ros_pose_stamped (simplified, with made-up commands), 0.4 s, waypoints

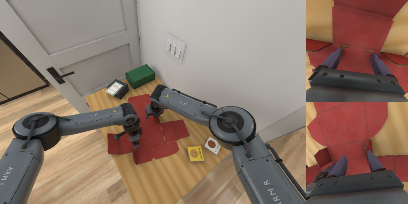R 615 35 78, 12 18 -98, 30 -94 -14, 61. L 483 128 15, 0 0 -100, 95 31 0, 88. Base. Head 4 55. Camera 232 5 771, 58 4 -82, 6 -100 0
right_pose: {position: {x: 0.6149, y: 0.0354, z: 0.0783}, orientation: {x: -0.983, y: -0.145, z: -0.072, w: 0.082}}
right_gripper: {position: 0.0609}
left_pose: {position: {x: 0.4831, y: 0.1285, z: 0.0147}, orientation: {x: -0.588, y: -0.809, z: 0.000, w: 0.001}}
left_gripper: {position: 0.0881}
base: {forward: 0.0000, left: 0.0000, turn_left: 0.000}
head: {pan: 0.063, tilt: 0.957}

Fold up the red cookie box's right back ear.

right_pose: {position: {x: 0.6052, y: 0.0594, z: 0.0306}, orientation: {x: -0.980, y: -0.146, z: -0.069, w: 0.115}}
right_gripper: {position: 0.0616}
left_pose: {position: {x: 0.4828, y: 0.1281, z: 0.0027}, orientation: {x: -0.589, y: -0.808, z: 0.001, w: -0.001}}
left_gripper: {position: 0.0884}
base: {forward: 0.0000, left: -0.0001, turn_left: 0.000}
head: {pan: 0.061, tilt: 0.956}
